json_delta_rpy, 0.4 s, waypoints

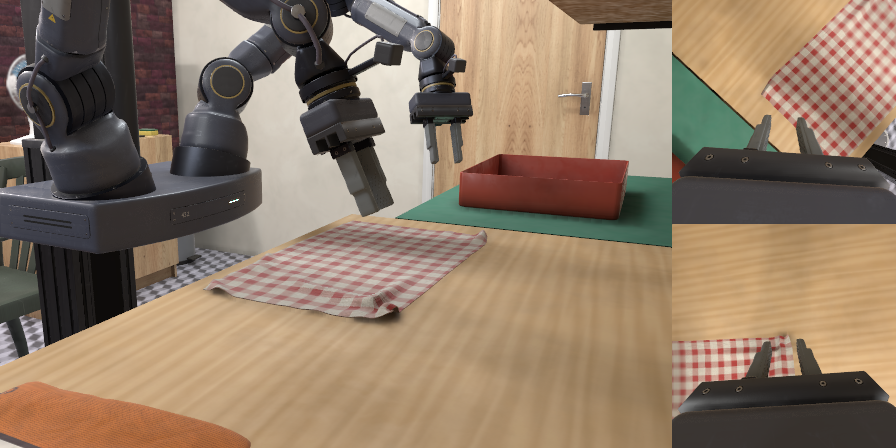R 594 -232 145, 42 0 -91, 0 -100 0, 35. L 535 248 144, 26 -33 -91, -79 -62 0, 36. Base. Camera 873 -890 281, -44 87 -22, 89 45 0

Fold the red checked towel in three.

{"right": {"position": {"x": 0.0, "y": -1.0, "z": -0.4}, "rotation": {"roll": 0.0, "pitch": -0.1, "yaw": 0.0}}, "left": {"position": {"x": 0.2, "y": -1.2, "z": 0.4}, "rotation": {"roll": 0.0, "pitch": 0.0, "yaw": -0.1}}, "base": {"forward": -8.3, "left": 26.7, "turn_left": -4.1}}
